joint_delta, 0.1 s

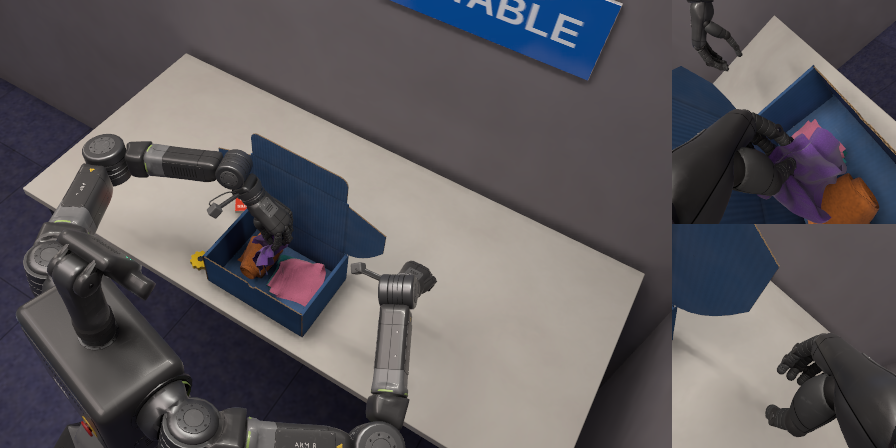R joints 75 46 -62 90 61 -67 25, 605 -225 977, 6 2 -100, 96 28 7, 40, tips 14 19 124, 21 74 126, 4 74 125, -13 74 122, -27 77 110. L joints 84 43 -78 101 95 -63 -23, 478 99 961, 5 5 -100, -23 97 3, 0, tips 20 -46 121, 28 -59 126, 3 -59 125, -13 -53 122, -27 -54 109. Torso joints 283. Base. Camera -91 -637 2297, 43 40 -81, 72 -69 4

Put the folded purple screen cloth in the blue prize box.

R500500500500500500500501t500500500i500499500m500500500r500500500l500499500 L488487485493470505506500t500473484i491520491m501510495r500499500l500500500 B500500500
